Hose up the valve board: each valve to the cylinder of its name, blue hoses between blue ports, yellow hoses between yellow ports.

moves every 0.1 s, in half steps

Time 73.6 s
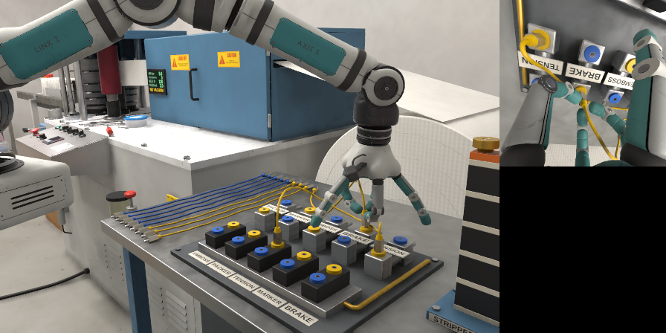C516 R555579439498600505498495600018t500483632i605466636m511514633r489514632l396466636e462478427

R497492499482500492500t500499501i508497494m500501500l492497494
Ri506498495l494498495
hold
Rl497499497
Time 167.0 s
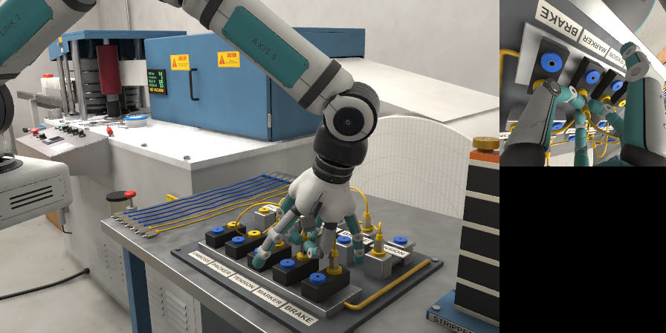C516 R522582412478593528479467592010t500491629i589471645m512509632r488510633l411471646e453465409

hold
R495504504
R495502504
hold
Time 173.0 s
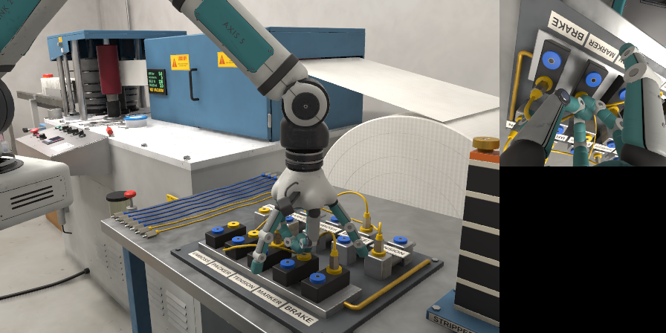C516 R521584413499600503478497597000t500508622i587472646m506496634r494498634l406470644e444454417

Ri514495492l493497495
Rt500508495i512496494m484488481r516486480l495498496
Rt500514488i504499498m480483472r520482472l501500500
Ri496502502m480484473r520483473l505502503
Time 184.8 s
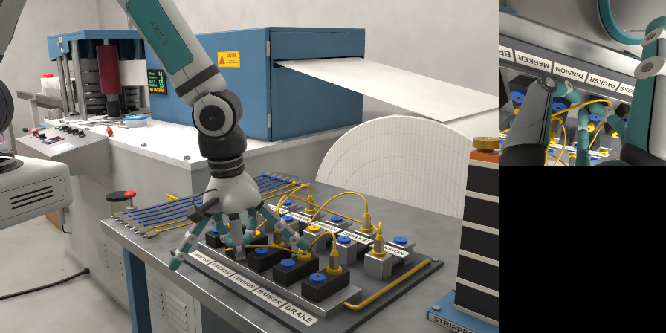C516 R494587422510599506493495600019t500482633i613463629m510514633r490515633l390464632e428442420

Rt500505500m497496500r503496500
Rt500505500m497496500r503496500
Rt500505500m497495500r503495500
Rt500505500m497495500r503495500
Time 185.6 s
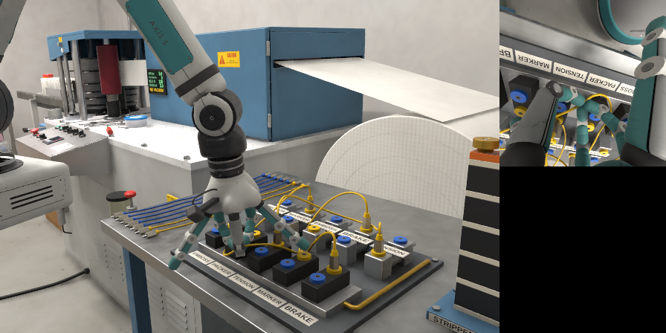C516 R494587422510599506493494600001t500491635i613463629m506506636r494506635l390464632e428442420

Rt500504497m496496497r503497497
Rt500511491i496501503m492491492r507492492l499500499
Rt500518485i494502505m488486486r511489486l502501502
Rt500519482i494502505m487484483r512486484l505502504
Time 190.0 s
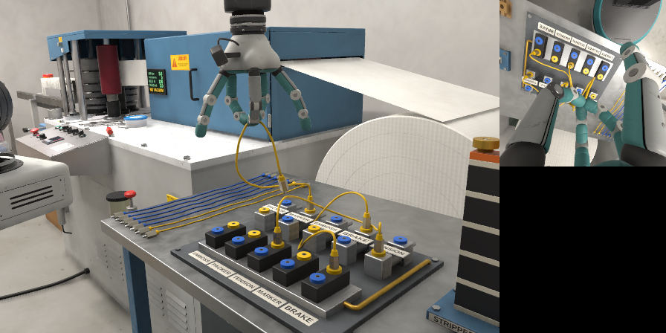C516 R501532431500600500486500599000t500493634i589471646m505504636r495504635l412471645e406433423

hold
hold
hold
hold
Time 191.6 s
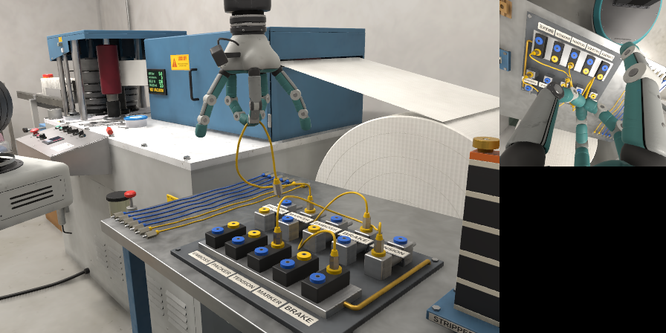C516 R501532431500600500486500599000t500493634i589471646m505504636r495504635l412471645e406433423

hold
hold
hold
hold
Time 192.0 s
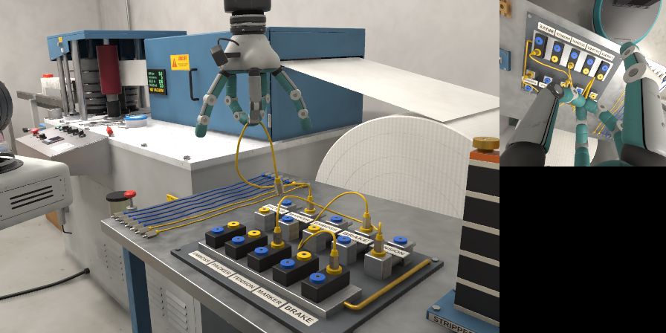C516 R501532431500600500486500599000t500493634i589471646m505504636r495504635l412471645e406433423

hold
hold
hold
hold
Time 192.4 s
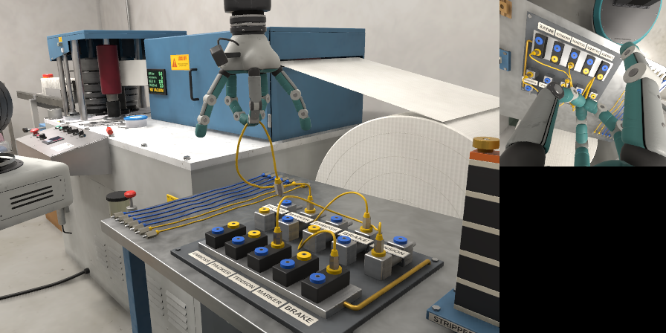C516 R501532431500600500486500599000t500493634i589471646m505504636r495504635l412471645e406433423

hold
hold
hold
hold
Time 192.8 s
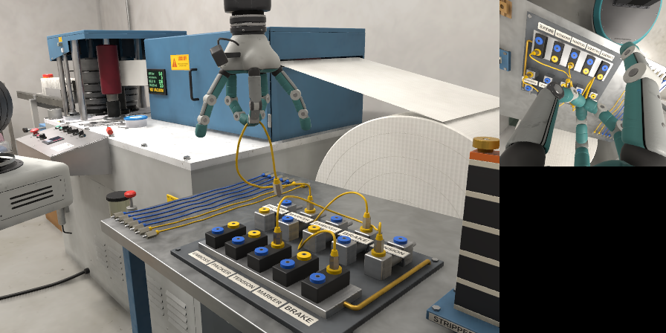C516 R501532431500600500486500599000t500493634i589471646m505504636r495504635l412471645e406433423

hold
R500498526500498500500
R502498556499496498500
R503500575499496498500
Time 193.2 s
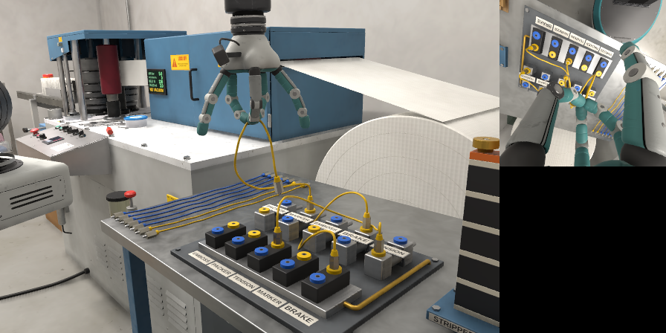C516 R501532437501600500484500599000t500493634i589471646m505504636r495504635l412471645e406433425

R503500585499494498500
R502498588498492496500
R502498588498492496500
R504500587498492496500
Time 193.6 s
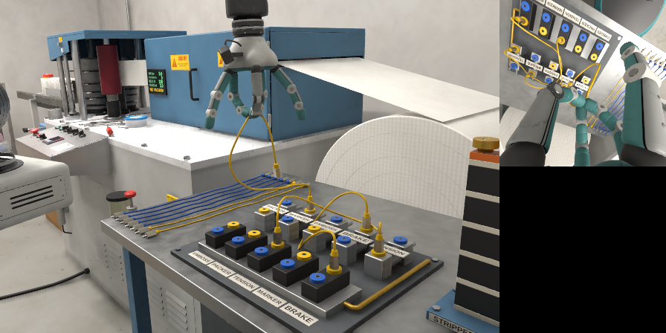C516 R502532456503600498479502598000t500493634i589471646m505504636r495504635l412471645e409434429

R508502588500492496500
R515504587500492496500
R520508585500490496500
R527512580500490496500
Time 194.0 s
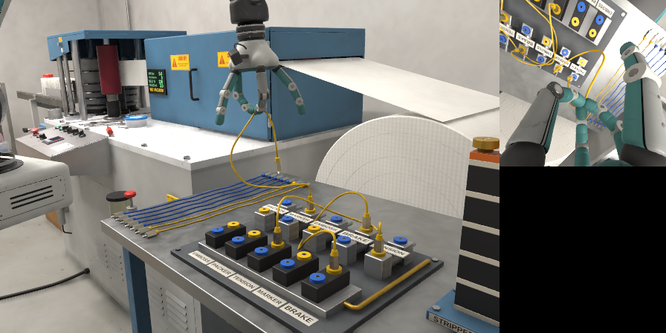C516 R505533476506600497473504596000t500493634i589471646m505504636r495504635l412471645e415437436

R532514578500490494500
R540518574500490494500
R544522570500490496500
R547524565500490496500
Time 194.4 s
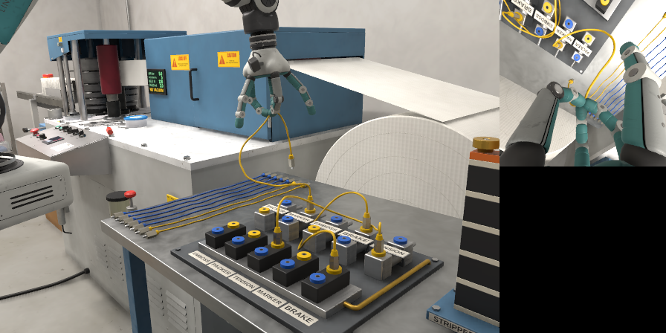C516 R514538493509600497465506594000t500493634i589471646m505504636r495504635l412471645e425444446

R550524562500490494500
R552526563500490494500
R554528562500492496500
R553530560500492496500
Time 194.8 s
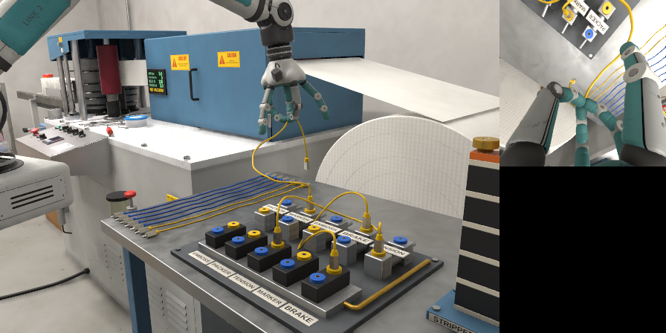C516 R526544508513599496459508591000t500493634i589471646m505504636r495504635l412471645e436456456

R552534558500492494500
R550540553500492496500
R546544548500494496500
R537544537500496496500
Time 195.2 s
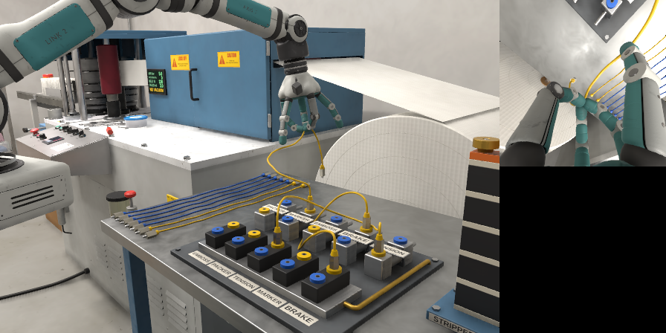C516 R538553520516599496454510588000t500493634i589471646m505504636r495504635l412471645e446473465

R524542520501496497500
R501538502
R479536487500500500500
R468536481
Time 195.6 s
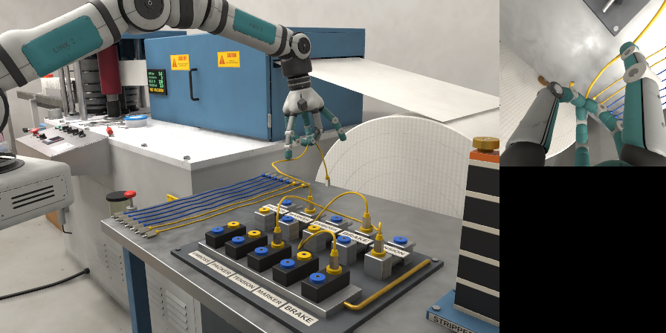C516 R539563522516599496453511588000t500493634i589471646m505504636r495504635l412471645e448477467

R466536482499500503500
R464536480498500505500
R461534479
R461532479499500503500
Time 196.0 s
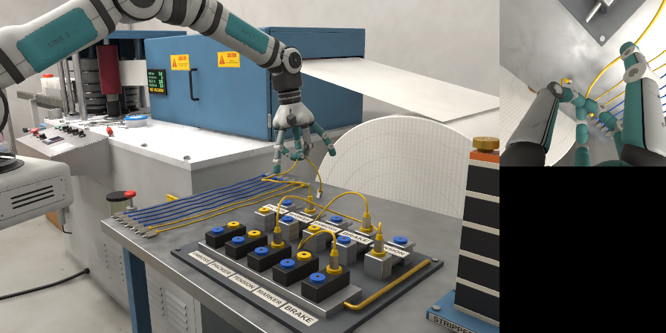C516 R531571518514599495453511587000t500493634i589471646m505504636r495504635l412471645e445472465

R463530479498502505500
R463534479496502506500
R464536480498500505500
R464538480498500505500
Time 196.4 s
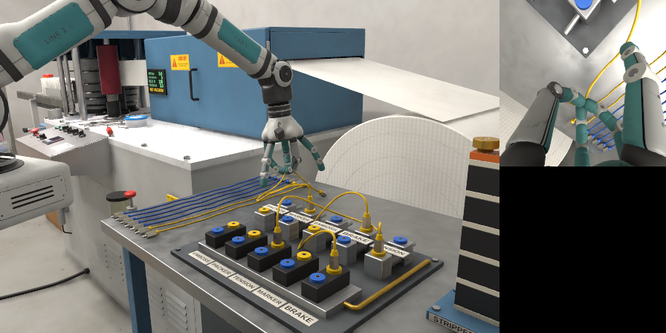C516 R523579514510599494453510588000t500493634i589471646m505504636r495504635l412471645e443469465

R466538482498500505500
R468538481497500503500
R469540483497500503500
R469542483
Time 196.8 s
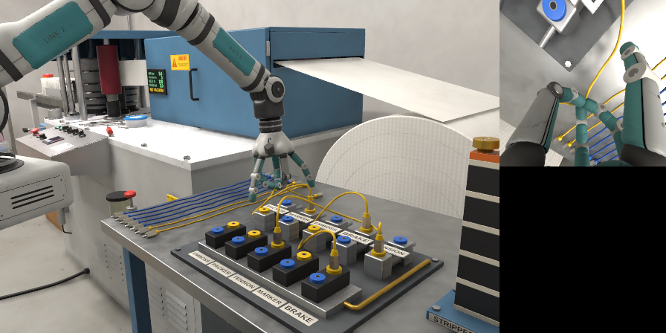C516 R516588510507599491453511587000t500493634i589471646m505504636r495504635l412471645e443469465

R472542484499500503500
R475536487499502503500
R480530489499502503500i501500499l499500500
R489516494t500509489i507498496m493493489r507494490l494498498
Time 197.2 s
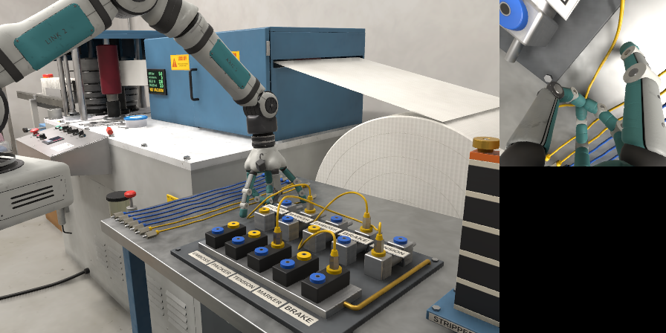C516 R511597507505599490453511588000t500493634i589471646m505504636r495504635l411471645e444470466

Rt500492496i516495490m504508495r497508496l486495493
Rt500480500i522493485m512520501r490517499l485495491
R499498498t500478502i517495489m511519499r489519500l487496491
Rt500483502i511497491m510515500r490516501l488496491
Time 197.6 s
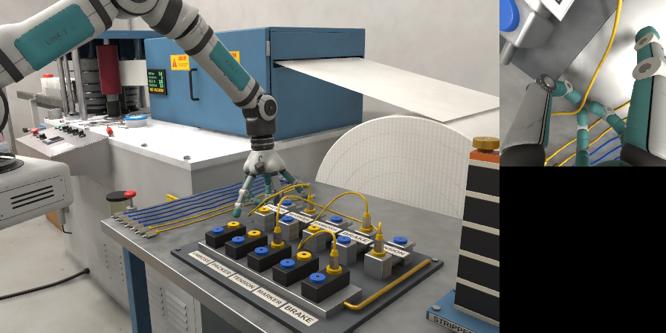C516 R510598507505599490453511588027t500477633i608465633m513518634r488516632l397466637e444471466

Rt500494500m504506499r495508501l490497492
Rr498503501
hold
Rt500501500r500499500
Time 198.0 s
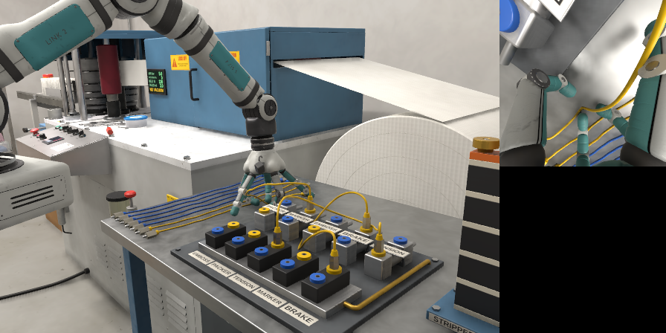C516 R510598507505599490453511588042t500471633i612464629m517524633r483524633l387463629e444471466

Rm500499500
hold
hold
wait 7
R497496499
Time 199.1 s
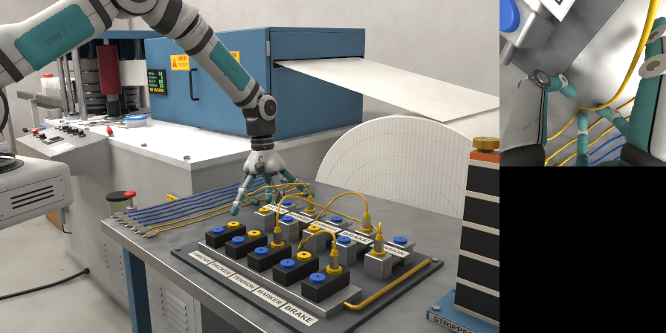C516 R510598507505599490453511588041t500471633i612464629m517523633r483523633l387463629e444471466

R497494499
R499492498
R499488498
R499484498
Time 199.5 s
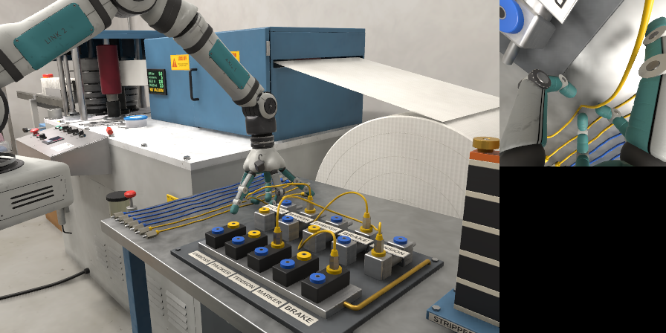C516 R510596507505599490453511588041t500471633i612464629m517523633r483523633l387463629e443470465

R499476498
R499468498
R497460499
R497458499
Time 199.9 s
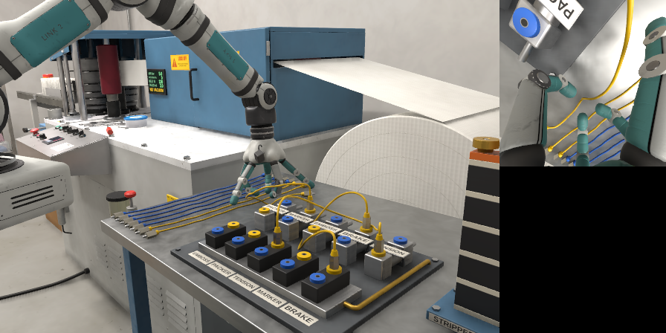C516 R510590507505599491453511588041t500471633i612464629m517523633r483523633l387463629e441466464

R500472500
R500490500
hold
hold
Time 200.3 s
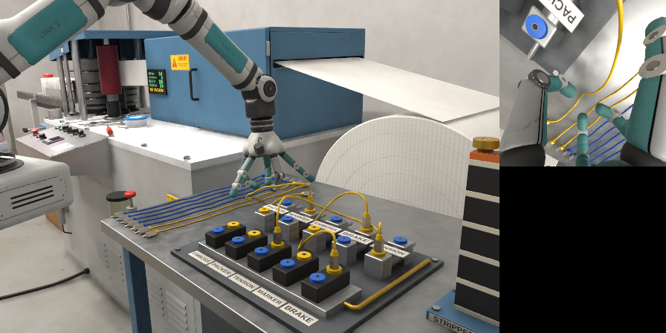C516 R510586507505599490453511588041t500471633i612464629m517523633r483523633l387463629e440465463

R499484498
R499472498
R499478498
hold
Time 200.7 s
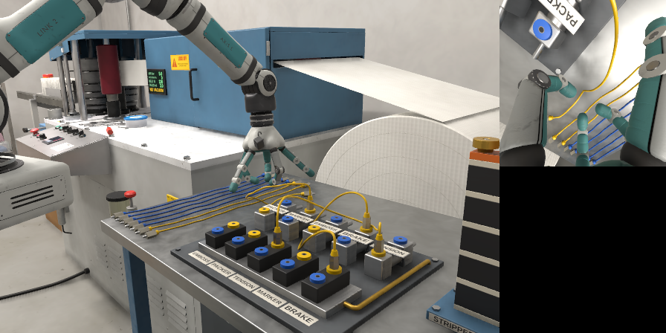C516 R510583507505599490453511588041t500471633i612464629m517523633r483523633l387463629e439463462

hold
R499498498
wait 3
R499496498
hold
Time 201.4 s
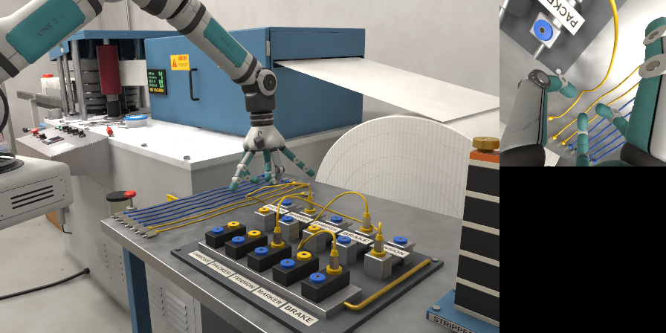C516 R510582507505599490453511588041t500471633i612464629m517523633r483523633l387463629e439463462

hold
hold
R497468499
R497434499
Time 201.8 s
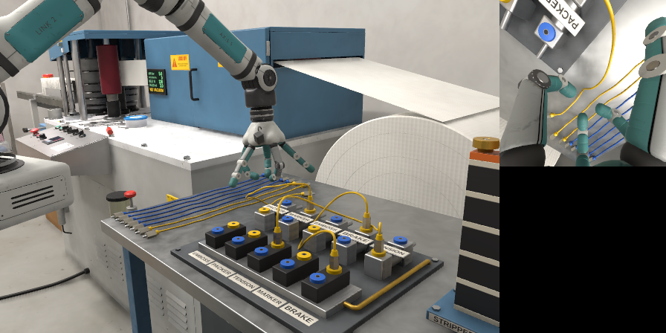C516 R510578507505599490453511588041t500471633i612464629m517523633r483523633l387463629e438462462

R499406498
R502392499500496500500
R515390509498484501500
R533402523497470499500
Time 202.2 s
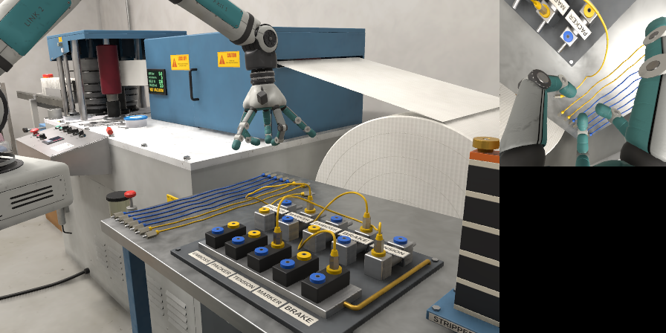C516 R513555508506599490446511583041t500471633i612464629m517523633r483523633l387463629e433455458

R560442544494450496500
R578482558493436494500
R584512560494430492500
R580528556495428489500
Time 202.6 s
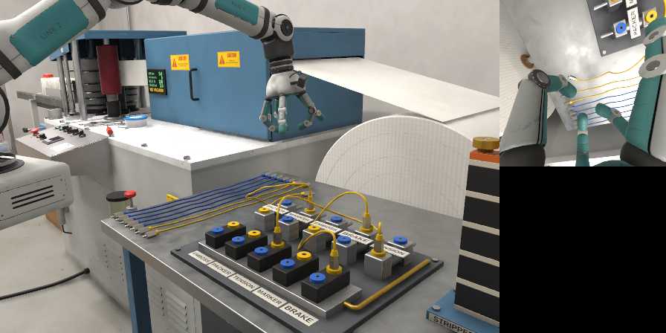C516 R530552521515598491414518547041t500471633i612464629m517523633r483523633l387463629e440466465

R564554545497426488500
R549580534500430489500
R527598517501442491500
R508606503501458491500
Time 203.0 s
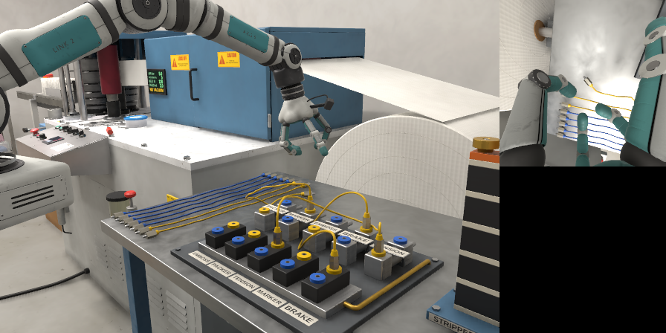C516 R539570528524597499403524502041t500471633i612464629m517523633r483523633l387463629e446477469

R498596496502478495500
R497580497
R497560499
R497542499
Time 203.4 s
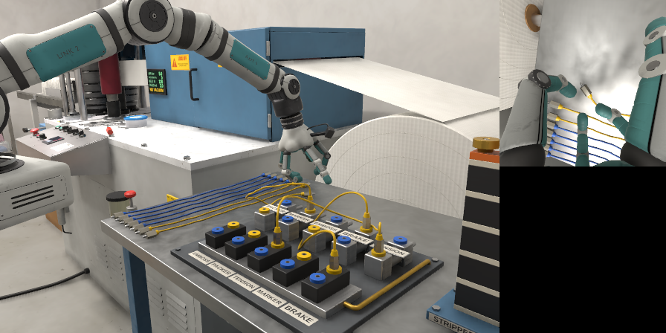C516 R539587528525597501403525496041t500471633i612464629m517523633r483523633l387463629e449483470

R499520498
hold
hold
hold
R497520499499500498500
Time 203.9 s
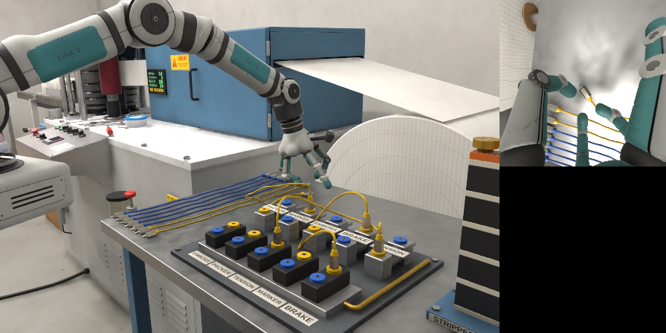C516 R539588528525597502403525496041t500471633i612464629m517523633r483523633l387463629e449484471

R499542498
R499540498
R499524498
R499512498
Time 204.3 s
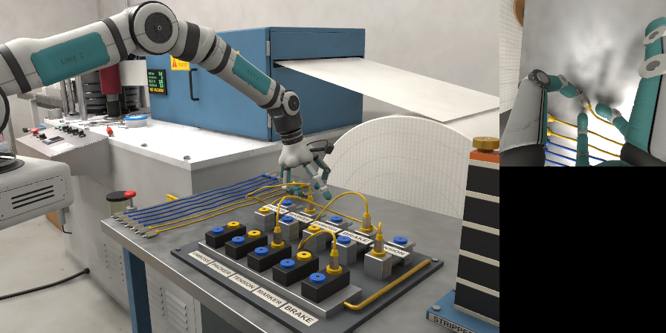C516 R539596528526597501404526496041t500471633i612464629m517523633r483523633l387463629e450489472

R499506498t500502500m499499500r502499500
R499502498500502500500t500506500m497496500r503496500
R497502499r503496500
Rt500505500m497496500r503496500
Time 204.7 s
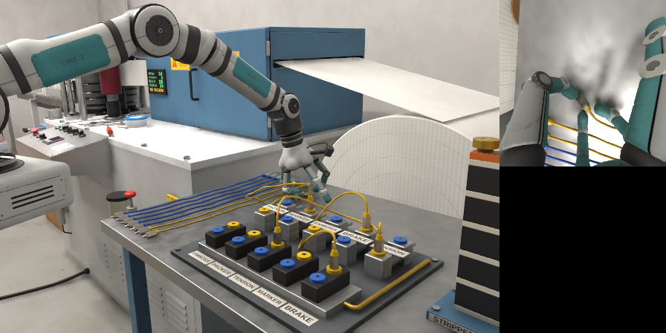C516 R539598527526597501403526497033t500476633i612464629m515520633r485520633l387463629e451490472

R499500498t500504500m497496500r503496500
Rt500504500m497496500r503496500
R499496498t500504500m497496500r503496500
R497490499t500505500m497496500r503496500
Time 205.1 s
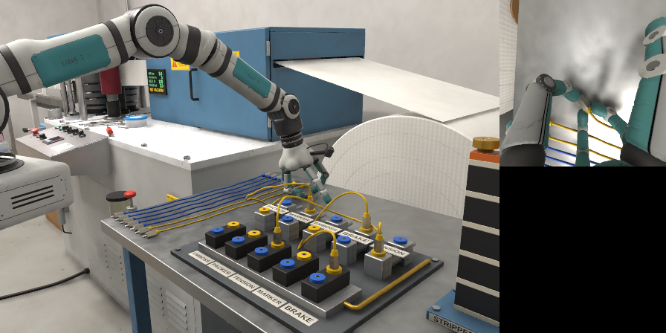C516 R539598527526597501403526497024t500480633i612464629m512516633r488516633l387463629e451490472

R497482499t500500499m499500499r501499499
R497466499t500501498m498499498r502498498l501500501
R499454498t500503497i498500502m497497497r503497497l504501503
R499454498t500505497i496501504m497496497r503496497l507502506
